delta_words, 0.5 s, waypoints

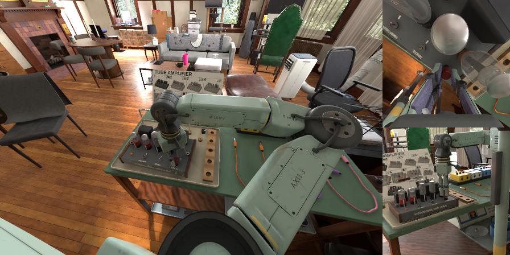R -64 438 283, 0 100 1, 87 -1 49, 19. Base. Camera 536, 0 69 72, 100 0 0

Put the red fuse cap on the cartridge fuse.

R away 1 cw 55 close 11 B499500500
